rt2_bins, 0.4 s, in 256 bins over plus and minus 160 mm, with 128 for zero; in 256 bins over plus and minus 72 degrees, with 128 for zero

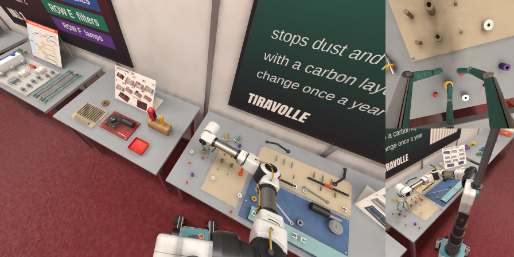R 599 -35 53, -1 0 -100, -42 91 0, 43, tips 0 -28 200, 24 14 199, -25 14 200. Base. Camera 49 3 1179, 55 8 -83, 13 -99 0

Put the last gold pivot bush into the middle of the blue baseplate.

0 144 146 125 128 128 128 192 128 128 128 128 128 128 128 128 128 128 128 128
